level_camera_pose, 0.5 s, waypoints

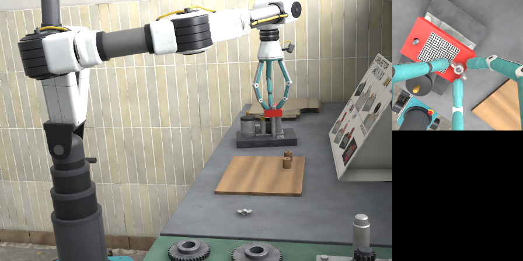R 214 338 1482, 0 100 0, -3 0 -100, 28, tips 0 -21 199, 18 10 199, -17 10 200. Base. Camera 468, -2 26 96, 100 7 0
R553585621500600500497500400028t500500500i500500500m500500500 B500500500

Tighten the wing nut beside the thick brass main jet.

R552585621501600500433500426020t500503500i498499500m501500500
